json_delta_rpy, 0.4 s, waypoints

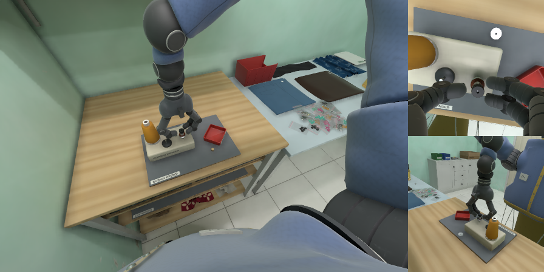R 525 -22 95, 0 0 -100, 26 -97 0, 28, tips 0 -26 158, 15 24 160, -15 25 160. Camera 130 -21 546, 61 -14 -78, -23 -97 0

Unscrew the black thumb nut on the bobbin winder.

{"arm": {"position": {"x": 2.1, "y": -0.3, "z": -0.1}, "rotation": {"roll": 0.0, "pitch": 0.2, "yaw": -46.2}, "thumb": {"thumb_x": 0.0, "thumb_y": 0.8, "thumb_z": 0.0}, "index": {"index_x": 0.0, "index_y": -0.1, "index_z": -0.1}, "middle": {"middle_x": 0.0, "middle_y": 0.7, "middle_z": -0.1}}}
